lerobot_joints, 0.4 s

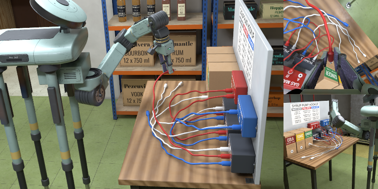R joints -66 115 51 109 -116 -115 -90, 602 44 272, 16 13 -98, -56 83 2, 18. Torso joints 610. Base. Camera 581 -1541 889, -6 90 -42, 100 5 -5
{"j1.pos": -65.9, "j2.pos": 114.9, "j3.pos": 51.5, "j4.pos": 109.3, "j5.pos": -116.4, "j6.pos": -114.8, "j7.pos": -89.5, "grip.pos": 15, "t1.pos": 609.9, "forward.pos": 0.0, "left.pos": 0.0, "turn_left.pos": 0.0}

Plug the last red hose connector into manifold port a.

{"j1.pos": -59.3, "j2.pos": 114.3, "j3.pos": 57.5, "j4.pos": 100.2, "j5.pos": -110.2, "j6.pos": -110.4, "j7.pos": -68.1, "grip.pos": 0, "t1.pos": 610.1, "forward.pos": 0.0, "left.pos": 0.0, "turn_left.pos": 0.0}
